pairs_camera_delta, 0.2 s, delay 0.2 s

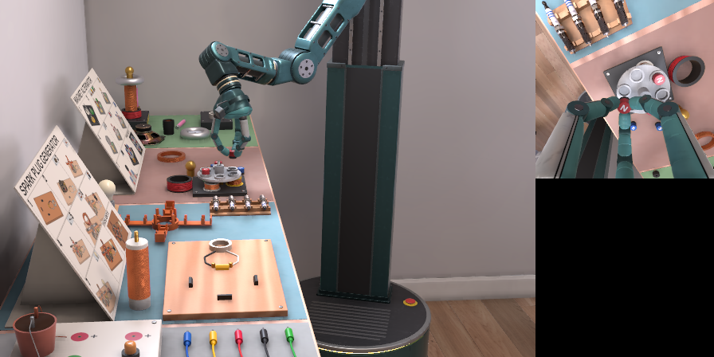R -90 -73 1997, -1 95 31, -67 -24 70, 15, tips 0 -17 152, 14 8 151, -12 7 151. Base. Camera 1470, 1 -95 -31

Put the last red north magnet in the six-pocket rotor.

position x=+0 y=+13 z=+5 rotation rx=-0.1 ry=+0.1 rz=+0.1 grip=-15 thumb thumb_x=+0 thumb_y=+11 thumb_z=-5 index index_x=-13 index_y=-10 index_z=-8 middle middle_x=+12 middle_y=-7 middle_z=-7 | base forward=+0 left=+0 turn_left=+0.0
